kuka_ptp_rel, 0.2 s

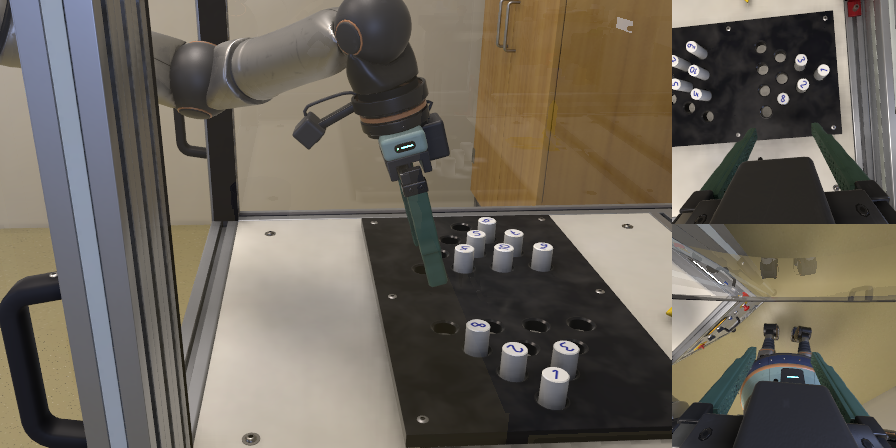R joints 131 6 -84 91 -48 97 -89, 282 40 392, 0 0 -100, 0 -100 0, 80. L joints 37 61 -18 87 52 -100 49, 469 515 132, 18 19 -97, 71 -70 -1, 80. Torso joints 347. Camera 834 -23 438, -62 68 -39, 74 67 0

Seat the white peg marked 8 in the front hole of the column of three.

L: PTP_REL {A1 -1.76, A2 0.85, A3 0.89, A4 3.08, A5 0.94, A6 -0.72, A7 2.03}
